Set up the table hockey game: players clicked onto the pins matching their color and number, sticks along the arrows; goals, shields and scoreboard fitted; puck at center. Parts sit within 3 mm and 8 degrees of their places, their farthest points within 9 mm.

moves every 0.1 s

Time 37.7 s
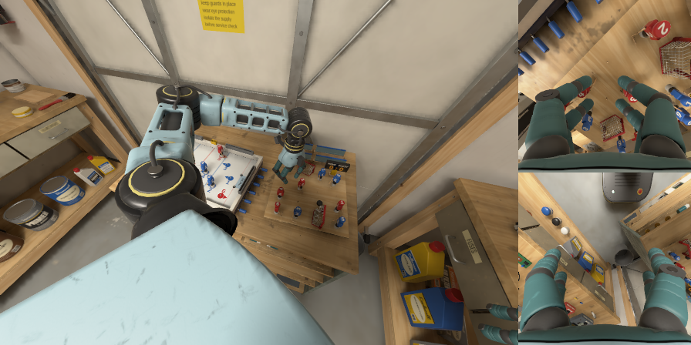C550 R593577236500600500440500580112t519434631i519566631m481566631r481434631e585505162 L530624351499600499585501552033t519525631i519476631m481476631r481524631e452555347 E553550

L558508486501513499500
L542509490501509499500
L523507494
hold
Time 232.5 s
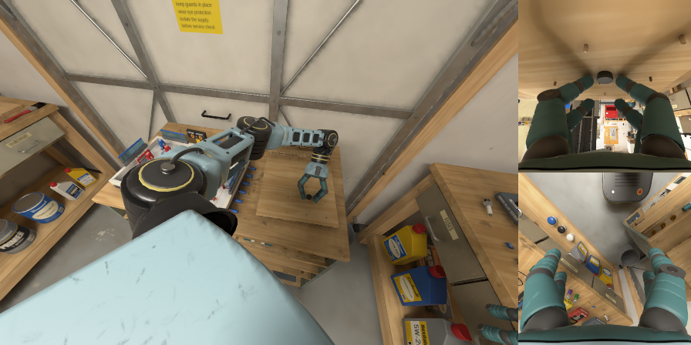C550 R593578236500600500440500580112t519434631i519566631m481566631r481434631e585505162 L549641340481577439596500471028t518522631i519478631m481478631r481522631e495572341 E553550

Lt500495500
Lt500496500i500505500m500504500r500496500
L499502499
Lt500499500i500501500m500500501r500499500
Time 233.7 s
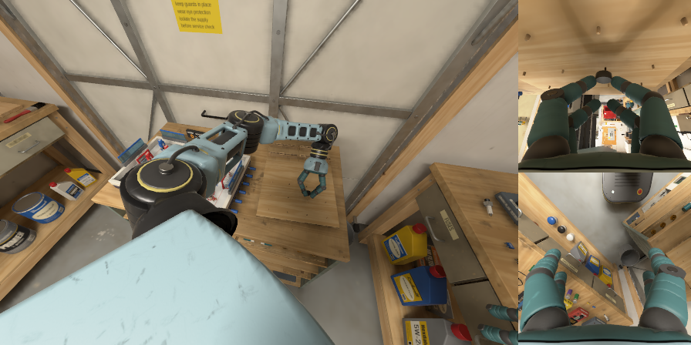C550 R593578236500600500440500580112t519434631i519566631m481566631r481434631e585505162 L546634340483578439597501474018t518516631i519482631m481487630r481511630e488569344 E553550

L442464513507483501500
L430467516507479501500
L425471517507477501500
L423474517506476500500
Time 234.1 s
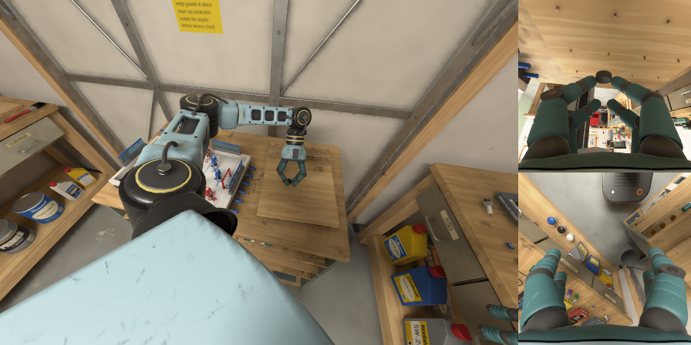C550 R593577236500600500440500580112t519434631i519566631m481566631r481434631e585505162 L525623345496583444600502496018t518516631i519482631m481487630r481511630e459560348 E553550

L422476517505475500500
L422478517504475500500
L421480518504474500500
L421481518503474499500e437479454
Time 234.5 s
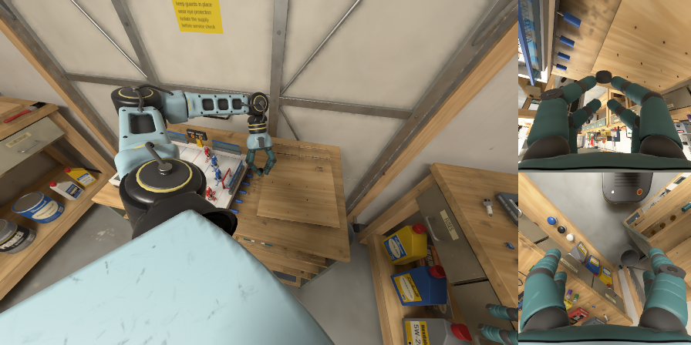C550 R593577236500600500440500580112t519434631i519566631m481566631r481434631e586505162 L503616351511586449597501522018t518516631i519482631m481487630r481511630e431551337 E553550

L420482518501474499500e446482451
L421483517500474498500e455486451
L420484518499474498500e464488454
L420484518498475497500e472492459
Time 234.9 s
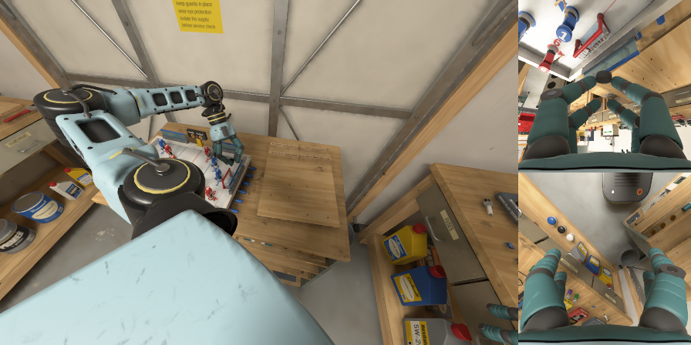C550 R593577237500600500440500580112t519434631i519566631m481566631r481434631e586505162 L477610357527586457586498551018t518516631i519482631m481487630r481511630e414545321 E553550

L420486518497475497500
L420489518496475496500
L420496517495475496500
L421504517494475495500
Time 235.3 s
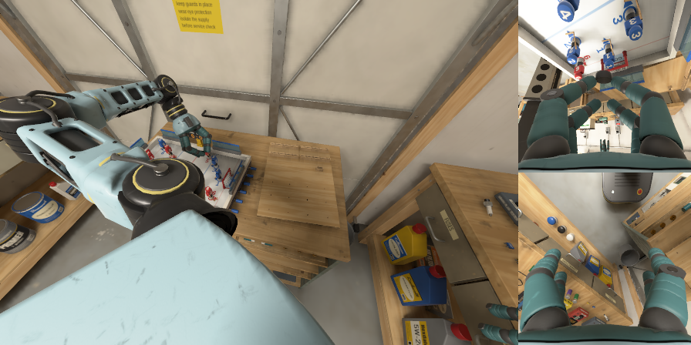C550 R593577237500600500440500580112t519434631i519566631m481566631r481434631e586505162 L450606364543583464567497574018t518516631i519482631m481487630r481511630e408544311 E553550

L427519516494477495500
L439536513495481496500e506521515
L456545509497487498500
L475543505498493500500
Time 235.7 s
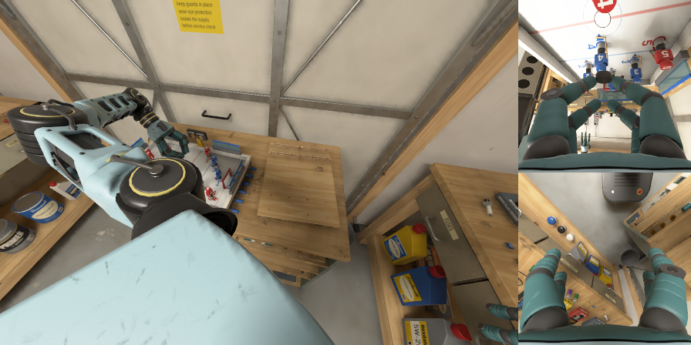C550 R593577237500600500440500580112t519434631i519566631m481566631r481434631e586505162 L426615370558576472544499590018t518516631i519482631m481487630r481511630e410550314 E553550

L489532502
L497517500
hold
hold
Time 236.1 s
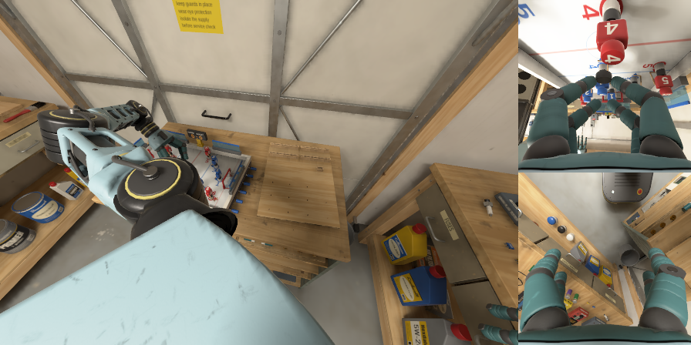C550 R593578236500600500440500580112t519434631i519566631m481566631r481434631e586505162 L423623370559576473542500591018t518516631i519482631m481487630r481511630e412553317 E553550

hold
hold
hold
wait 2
L501500498
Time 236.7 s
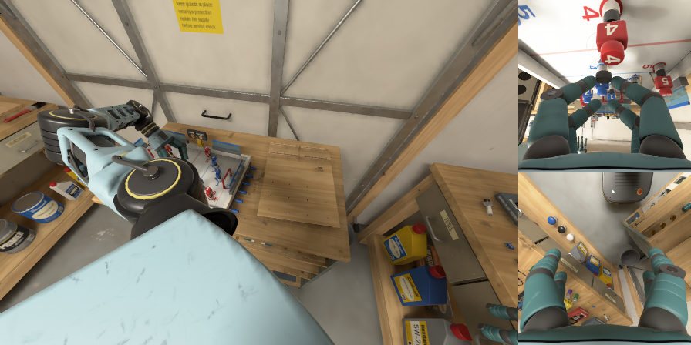C550 R593578237500600500440500580112t519434631i519566631m481566631r481434631e586505162 L423624371558577473542500591018t518516631i519482631m481487630r481511630e412553317 E553550

hold
hold
hold
L501502499
L503504499
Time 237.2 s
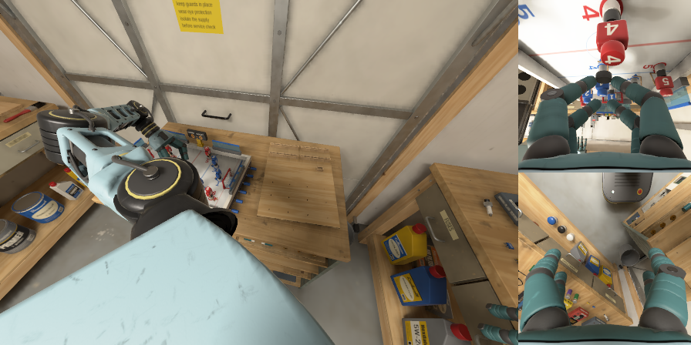C550 R593578237500600500440500580112t519434631i519566631m481566631r481434631e586505162 L423624370558577473542500591018t518516631i519482631m481487630r481511630e412553317 E553550

L503505499
L503505499
L502509499
L501515499
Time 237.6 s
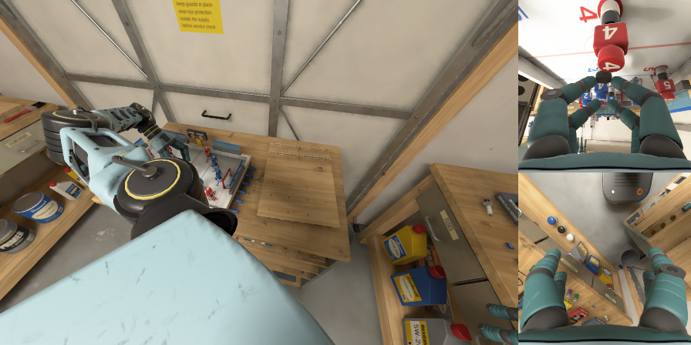C550 R593578237500600500440500580112t519434631i519566631m481566631r481434631e586505162 L424626370558577473542501591018t518516631i519482631m481487630r481511630e412554318 E553550

L500518499
L499518499
L500515499t500496499i500504500r500499500
L500513499
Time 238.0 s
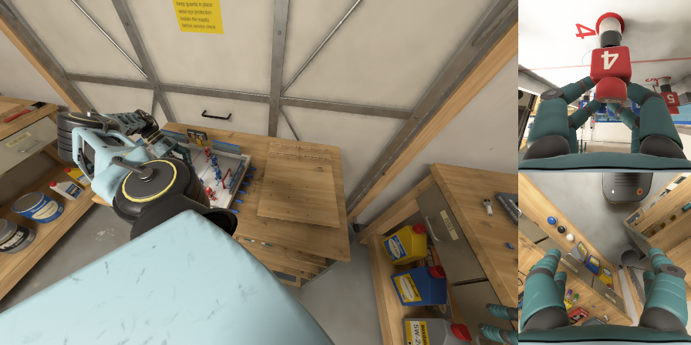C550 R593578237500600500440500580112t519434631i519566631m481566631r481434631e586505162 L424633370558576473542501591018t518516631i519482631m481487630r481511630e414556320 E553550

L500510499
L500507499t500497499
Lt500498499i500504498m500499500r500501500
Lt500499500i500503499m500498501r500502501
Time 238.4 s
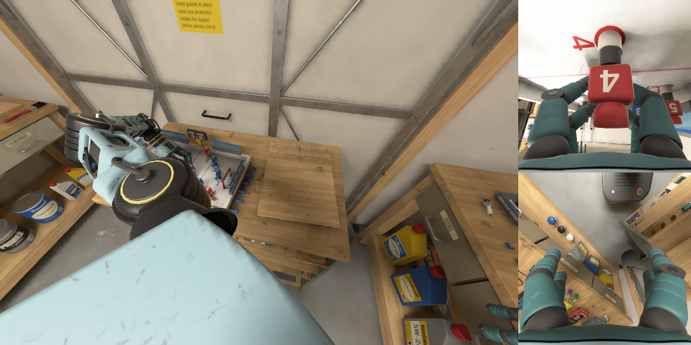C550 R593578237500600500440500580112t519434631i519566631m481566631r481434631e586505162 L424636371558577473542500591018t518515631i519481632m481487630r481511630e415558322 E553550

Lr500503501
Lm500498501
Li500502499
L500500499t500499499m500498500
Lr500501500
hold
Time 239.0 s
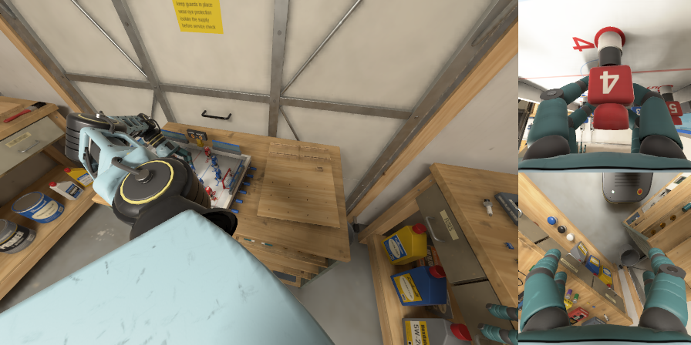C550 R593578237500600500440500580112t519434631i519566631m481566631r481434631e586505162 L424636371558577473542501591019t518516631i519481631m481485631r481513630e415558322 E553550

Lt500497499i500505499m500502499r500498499
Lt500499500i500502500m500501500r500499500
L500499499t500500501i500499500
Lt500503500i500497500m500497500r500503500
Lt500504500i500495500m500495500r500505500
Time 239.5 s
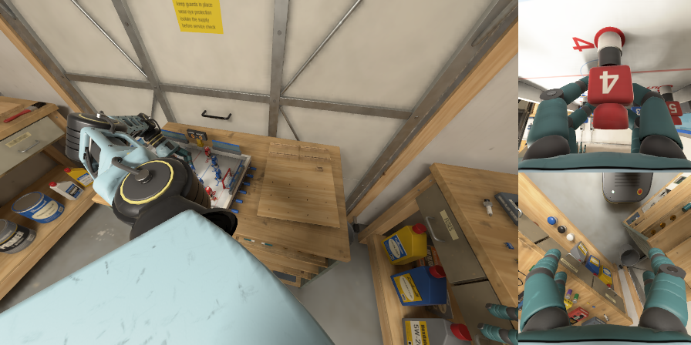C550 R593578237500600500440500580112t519434631i519566631m481566631r481434631e586505162 L424636371558577473542501591020t518516631i519480631m481485630r481513630e415558322 E553550

L500499498t500512500i500489500m500488501r500514501
Lt500522500i500476500m500478501r500525501
Lt500524500i500470499m500475501r500526501
Li500483500m500481500r500520500
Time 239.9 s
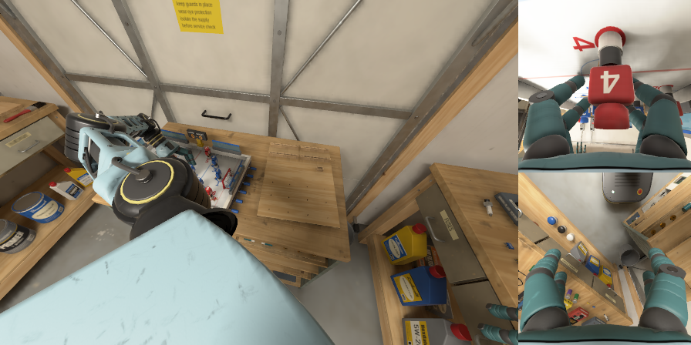C550 R593578237500600500440500580112t519434631i519566631m481566631r481434631e586505162 L424636371558577473542500591058t518536631i519461632m481467632r481533632e415558322 E553550

Li500494500
Li500502500
L499494499
L498485498501500501500
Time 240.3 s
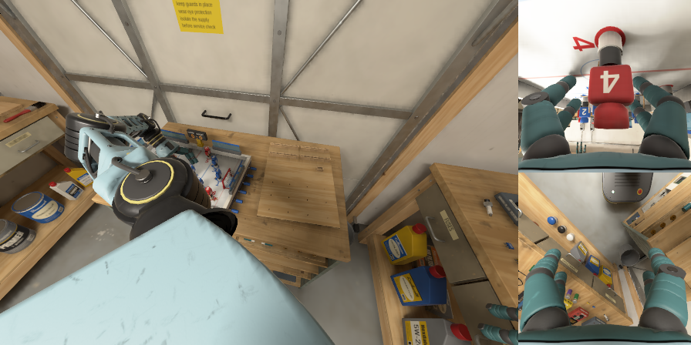C550 R593578237500600500440500580112t519434631i519566631m481566631r481434631e586505162 L424636371558577473542500591073t518544631i519455631m481457631r481543631e415558322 E553550

L492472497503500505500m500499500r500501500
Re500500501 L484456495505500511500e480471470
L475443494508500517500e479462462
L469435493510500521500e482457459
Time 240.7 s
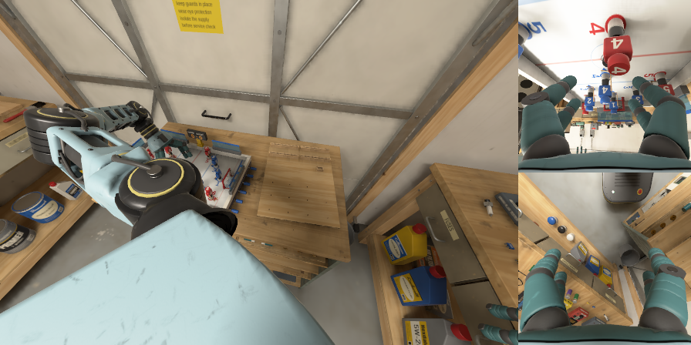C550 R593577236500600500440500580112t519434631i519566631m481566631r481434631e586505162 L419623370550584477542500591073t518544631i519456631m481456631r481544631e409549313 E553550

L466433493511500523500e488455460
L466433492512500523500e492458462
L465435493512500524500
L465438493511500524500
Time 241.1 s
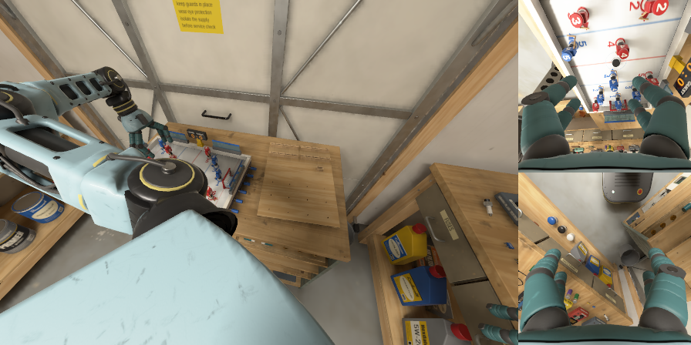C550 R593577237500600500440500580112t519434631i519566631m481566631r481434631e586505162 L407601368524596489542499591073t518544631i519456631m481456631r481544631e406534299 E553550

L469447493510500521500
L475461494508500517500
L483476495505500512500
hold
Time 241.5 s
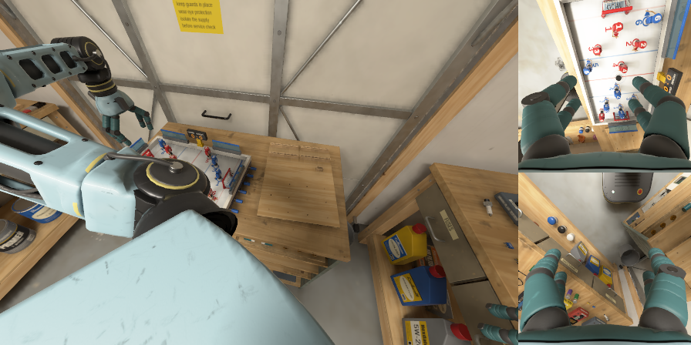C550 R593577237500600500440500580112t519434631i519566631m481566631r481434631e586505163 L397586367502600500542499591073t518544631i519456631m481456631r481544631e407525292 E553550

hold
hold
hold
hold
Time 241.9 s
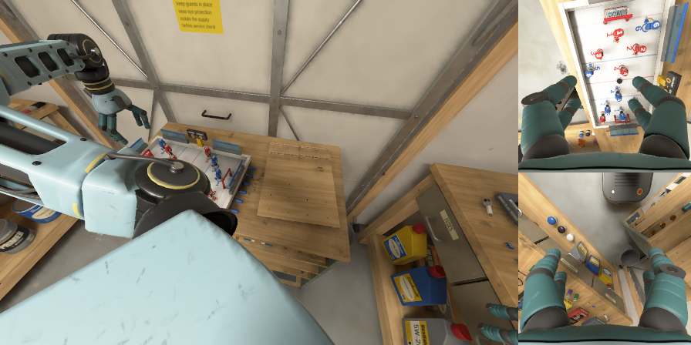C550 R593577237500600500440500580112t519434631i519566631m481566631r481434631e586505162 L396586366500600500542500591073t518544631i519456631m481456631r481544631e408524291 E553550

hold
L500499499
hold
hold
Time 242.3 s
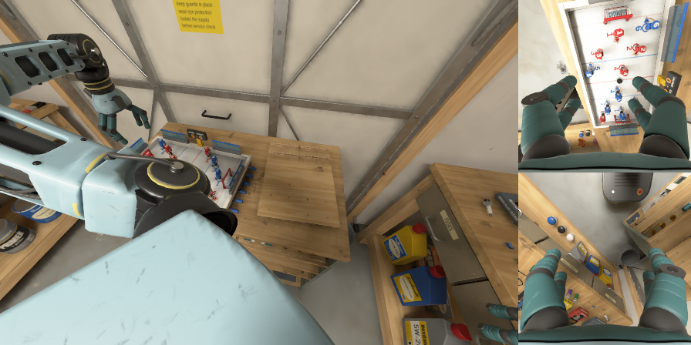C550 R593577237500600500440500580112t519434631i519566631m481566631r481434631e586505162 L396586366500600500542500591073t518544631i519456631m481456631r481544631e408524291 E553550

hold
hold
hold
hold
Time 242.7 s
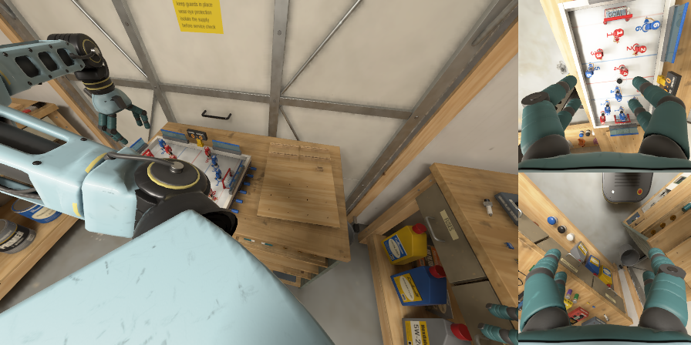C550 R593577237500600500440500580112t519434631i519566631m481566631r481434631e586505162 L396586366500600500542500591073t518544631i519456631m481456631r481544631e408524291 E553550

done
